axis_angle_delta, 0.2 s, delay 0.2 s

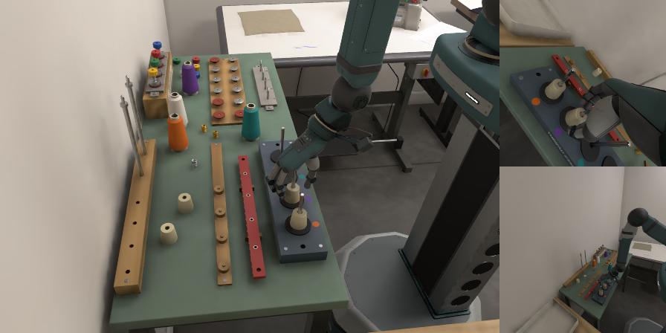R 482 93 902, -3 -3 -100, 98 21 -4, 48, tips 15 16 124, 22 79 125, 4 79 125. Base. Camera 669 683 1513, -11 -74 -67, -99 14 0

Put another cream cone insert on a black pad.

position: 0.0 0.0 0.9; gripper: 4.9; thumb: 0.0 -0.2 0.0; index: -0.1 0.0 0.0; middle: 0.0 0.0 0.0
base: 0.0 0.0 0.0
